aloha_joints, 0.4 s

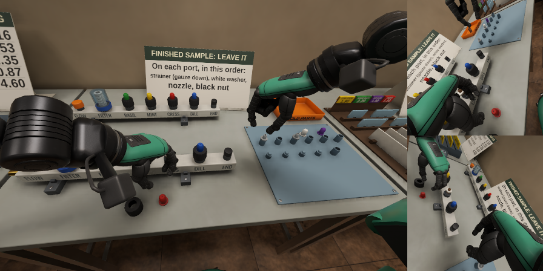R joints 74 103 -46 137 106 -63 4, 370 -260 175, 0 0 -100, 82 57 0, 13, tips 15 27 124, 15 66 125, 6 44 74, -10 40 66, -22 39 60. L joints 125 44 -112 135 79 -43 41, 359 -9 89, -1 -1 -100, -54 84 0, 34, tips 14 -22 124, 24 -72 125, 6 -71 125, -10 -40 66, -22 -39 59. Torso joints 219. Base. Head -19 36. Camera 150 -29 407, 67 -26 -69, -32 -95 5
[2.190, 0.769, -1.954, 2.350, 1.374, -0.753, 0.708, 0.36, 0.014, -0.022, 0.124, 0.024, -0.072, 0.125, 0.006, -0.071, 0.125, -0.010, -0.040, 0.066, -0.022, -0.039, 0.059, 1.296, 1.790, -0.798, 2.398, 1.854, -1.092, 0.070, 0.13, 0.015, 0.027, 0.124, 0.015, 0.066, 0.125, 0.006, 0.044, 0.074, -0.010, 0.040, 0.066, -0.022, 0.039, 0.060, 0.219, 0.000, 0.000, 0.000, -0.330, 0.620]

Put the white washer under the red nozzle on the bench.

[2.187, 0.667, -1.856, 2.129, 1.591, -0.797, 0.524, 0.35, 0.014, -0.022, 0.124, 0.024, -0.072, 0.125, 0.006, -0.071, 0.125, -0.010, -0.040, 0.066, -0.021, -0.039, 0.059, 1.294, 1.790, -0.801, 2.398, 1.852, -1.090, 0.069, 0.13, 0.015, 0.027, 0.124, 0.015, 0.066, 0.125, 0.006, 0.044, 0.074, -0.010, 0.040, 0.066, -0.021, 0.039, 0.060, 0.220, 0.000, 0.000, 0.000, -0.330, 0.620]
